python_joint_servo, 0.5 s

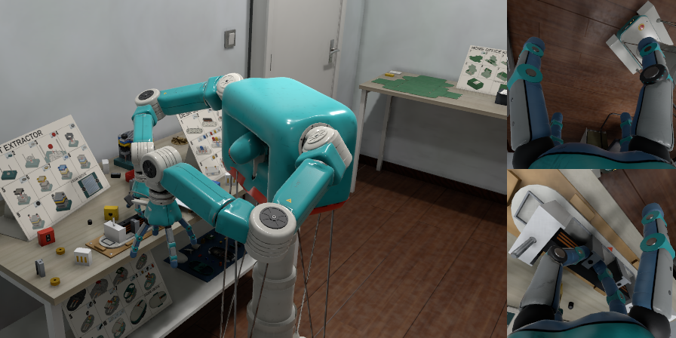R joints 56 55 -73 117 69 -80 45, 362 -220 57, -2 1 -100, 88 48 -1, 9, tips 0 -12 123, 77 0 122, 0 10 123, -85 0 118. L joints 61 51 -46 108 -99 106 -26, 438 224 218, 0 0 -100, 0 -100 0, 126, tips 0 73 123, 73 0 123, 0 -73 123, -73 0 123. Torso joints 493. Base. Camera 741 1259 912, -41 -81 -41, -90 44 4
right.servo_j([0.969, 0.964, -1.277, 2.049, 1.202, -1.397, 0.782])
right.gripper.move(0.009)
right.move_thumb(0.000, -0.012, 0.123)
right.move_index(0.077, 0.000, 0.122)
right.move_middle(0.000, 0.010, 0.123)
right.move_ring(-0.085, 0.000, 0.118)
left.servo_j([1.073, 0.883, -0.800, 1.881, -1.726, 1.852, -0.462])
left.gripper.move(0.126)
left.move_thumb(0.000, 0.073, 0.123)
left.move_index(0.073, 0.000, 0.123)
left.move_middle(0.000, -0.073, 0.123)
left.move_ring(-0.073, 0.000, 0.123)
torso.move(0.493)
base.move(0.000, 0.000, 0.000)

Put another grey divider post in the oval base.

right.gripper.move(0.018)
right.move_thumb(0.000, -0.015, 0.122)
right.move_index(0.085, 0.000, 0.117)
right.move_middle(0.000, 0.015, 0.123)
right.move_ring(-0.090, 0.000, 0.114)
